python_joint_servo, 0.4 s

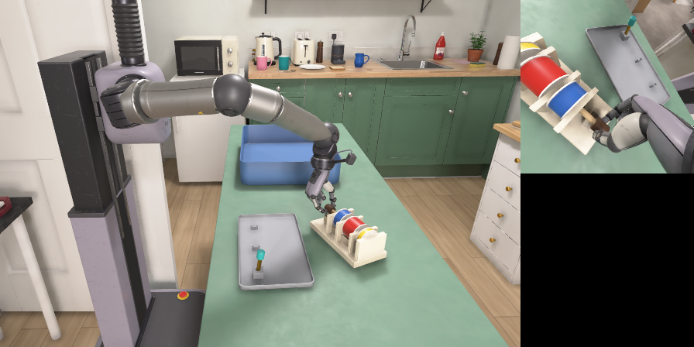R joints 104 23 44 67 115 68 15, 586 -174 64, 51 5 -86, -80 -34 -49, 7, tips 13 26 104, 13 54 105, 5 38 53, -8 35 47. Torso joints 781. Base. Camera 385 -1049 583, 1 90 -43, 100 -2 -1
arm.servo_j([1.809, 0.396, 0.765, 1.174, 2.002, 1.194, 0.264])
arm.gripper.move(0.007)
arm.move_thumb(0.013, 0.026, 0.104)
arm.move_index(0.013, 0.054, 0.105)
arm.move_middle(0.005, 0.038, 0.053)
arm.move_ring(-0.008, 0.035, 0.047)
torso.move(0.781)
base.move(0.000, 0.000, 0.000)

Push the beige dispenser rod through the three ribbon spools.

arm.servo_j([1.784, 0.423, 0.768, 1.091, 2.004, 1.206, 0.173])
arm.gripper.move(0.000)
arm.move_thumb(0.016, 0.051, 0.093)
arm.move_index(0.018, 0.029, 0.094)
